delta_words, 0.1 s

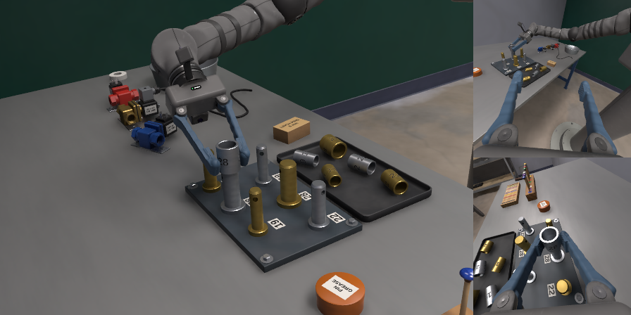R -45 376 734, 37 50 -78, -92 5 -40, 35. L 525 238 771, -85 24 46, 48 -1 88, 124. Camera 481, -4 45 89, 100 8 0

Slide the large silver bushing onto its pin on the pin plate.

R left 1 down 19 tipaway 0 close 35 L right 0
